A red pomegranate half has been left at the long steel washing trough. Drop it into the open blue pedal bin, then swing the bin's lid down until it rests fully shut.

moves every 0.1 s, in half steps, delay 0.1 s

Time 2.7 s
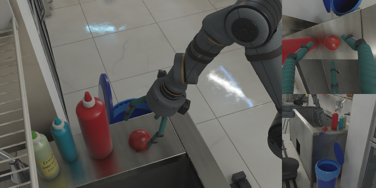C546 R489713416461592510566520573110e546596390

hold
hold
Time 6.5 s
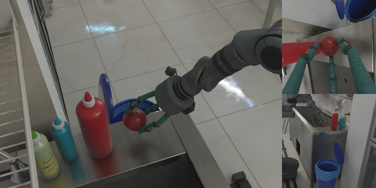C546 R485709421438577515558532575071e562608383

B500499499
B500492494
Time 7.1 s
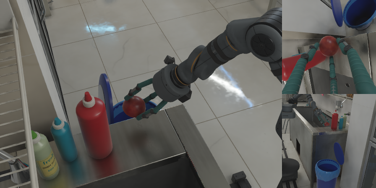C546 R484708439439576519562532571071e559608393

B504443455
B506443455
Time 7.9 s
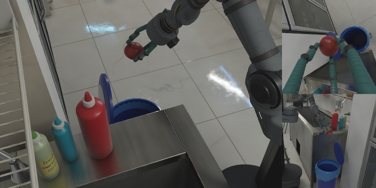C546 R483709507444577531576533556071e547608449

hold
hold
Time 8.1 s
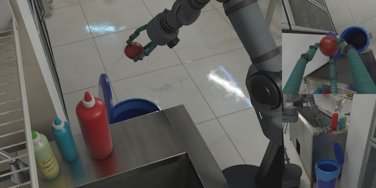C546 R483708505444577531576532557071e547608448

hold
hold
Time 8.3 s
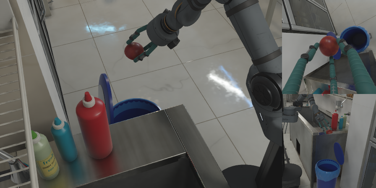C546 R484708505444577531576532556071e547608448

hold
hold
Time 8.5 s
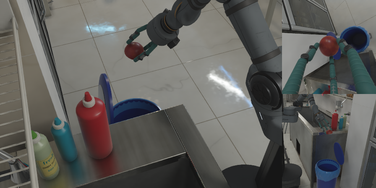C546 R483709505444577531576532557071e547608448

hold
hold
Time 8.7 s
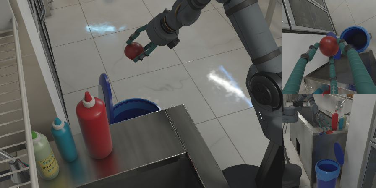C546 R483708505444577531576532557071e547608448

R500520500
R498544501501498502500
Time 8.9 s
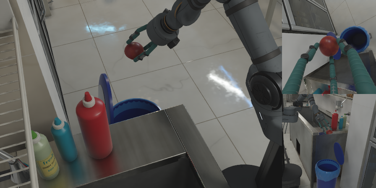C546 R483709505444577531576533557071e547608448

R496566501501494502500
R499582503501494502500
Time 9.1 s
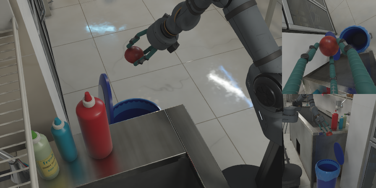C546 R483715505443576530575533558071e547612450

R499596503503494503500
R499598503503494503500
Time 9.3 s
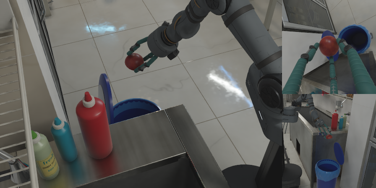C546 R483726506442576529573533560071e547620453

R499600503503496503500e487584530
R497600503501496504500e481580536
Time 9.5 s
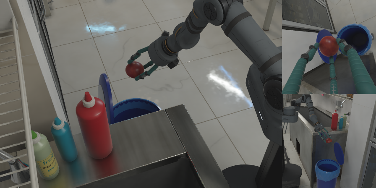C546 R483737506440575528571534562070e547630456

R497602503501494504500e486586534
R499598503503494501500
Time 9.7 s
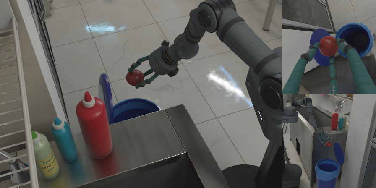C546 R482748506439574527570534563070e544639460

R499598503503494501500
R499600503503494503500
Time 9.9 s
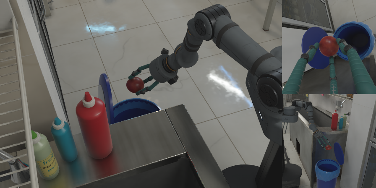C546 R482762506438574526567534566070e542654464

R497602503501494504500
R499602503501494504500
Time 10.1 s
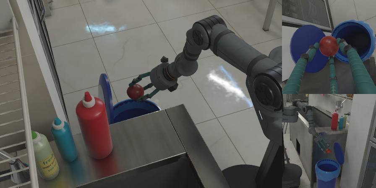C546 R482771506436573525566535567070e542660465

R499598503503494503500
R499600503503494501500
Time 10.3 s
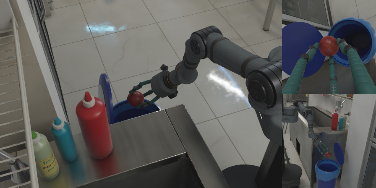C546 R482782506435572523563535569070e542671468

R499596503503496501500e499602503
R499588503501496502500e502594499
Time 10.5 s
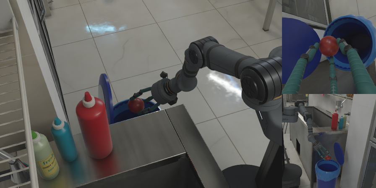C546 R481793507434572522562535571070e541683469

R500566500501496502500
R501544502503498501524
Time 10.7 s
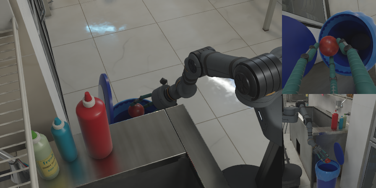C546 R481802507433571521560536572070e541693469

R501522502
R500506500500500500500
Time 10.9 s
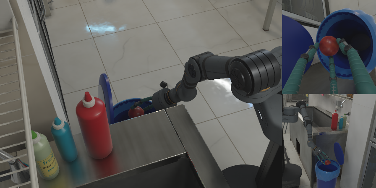C546 R481806507432570521559535572073e541699469

hold
hold
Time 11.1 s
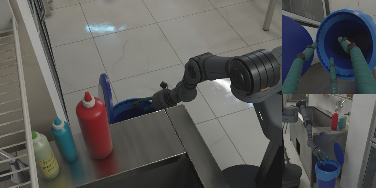C546 R481806507432570521559536572092e541700469

hold
hold
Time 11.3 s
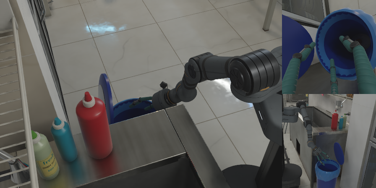C546 R481806507432571521559536572094e541700469

hold
R496480495498502501500
R491456492494506500500
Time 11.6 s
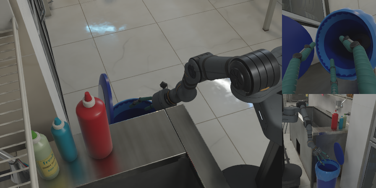C546 R481806507432571521559535572095e541700469

R487432487490510501500
R484418484488512502500
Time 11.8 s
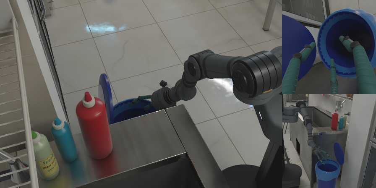C546 R480800506433571521562538569095e540691468

R481408483486514503500
R479404482484514503500
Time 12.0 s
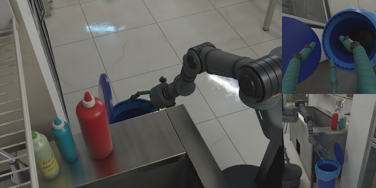C546 R479793504433571521564540565094e539685468

R479404482484514503500
R479404482486514503500
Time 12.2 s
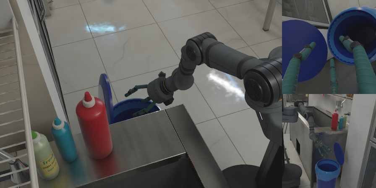C546 R476779502434572521568546558095e537669466

R479402482486514503500
R478404480484512503500e490406478
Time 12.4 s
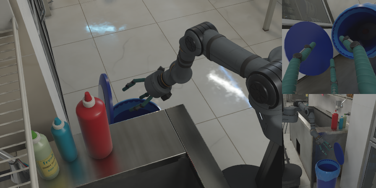C546 R474769500434572521571549551094e536658464

R469406477484512503500
R456412477486512503500
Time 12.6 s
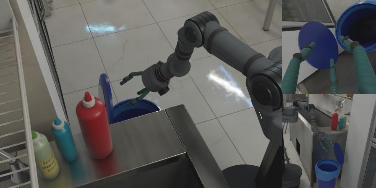C546 R472758498435573521573552545095e535648461

R437432477491508503500
R420452477494504502500
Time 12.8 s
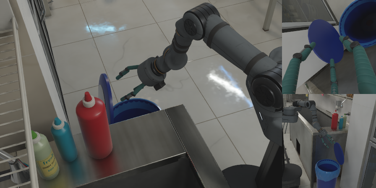C546 R468751496435573520574555540094e533644459

R416476478
R420498483
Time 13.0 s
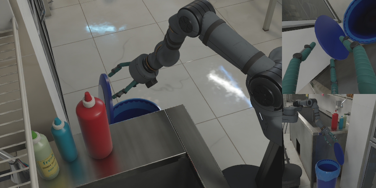C546 R457745493435573520574556537094e525640455

R446530491
R468552498
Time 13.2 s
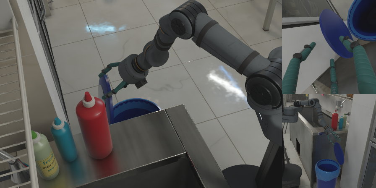C546 R449746491435573520574556537095e520643454

R484552503
R492540503
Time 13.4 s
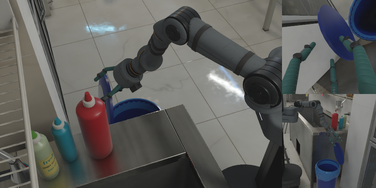C546 R446752491435574519574556537094e518649455

R499522503
hold
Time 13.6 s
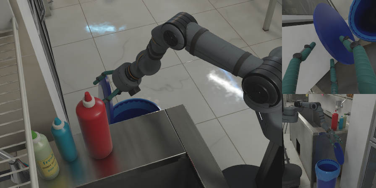C546 R446756491435573519574556537095e518652456

hold
hold
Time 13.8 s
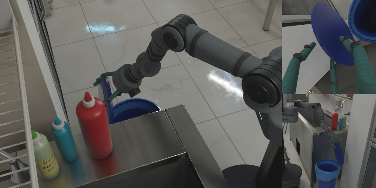C546 R446756491435573520574556537095e518652456

R518504504498504501494
R537506508495508504487
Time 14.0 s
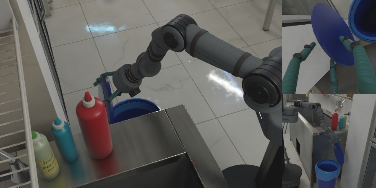C546 R446756491435573520574556537094e519652456

R547506513494508506500
R553510513493508504491
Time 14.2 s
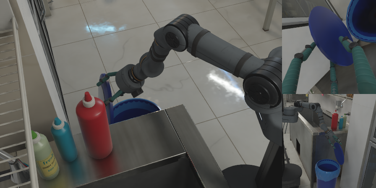C546 R450757492434573520574558534087e521652456

R560518515491510505500
R565524516491510505500e543516521
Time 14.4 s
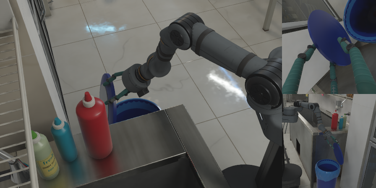C546 R456758494434572521574560530078e524652458

R572532518492510507500
R575540516490510508500
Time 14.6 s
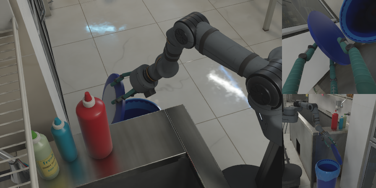C546 R463760496433571521574562525078e529654460

R574548519490512508500
R572556518490512508509
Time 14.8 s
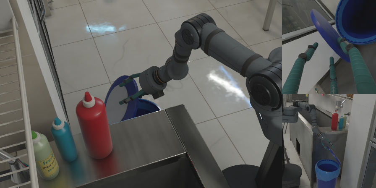C546 R473766498431569521573566518078e537660466

R568564515490510508500
R562570515490510508514
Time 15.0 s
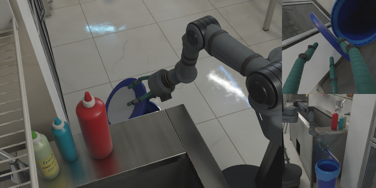C546 R479771499430568522572568514080e539663468

R556574515488512508500
R547576513488512508506
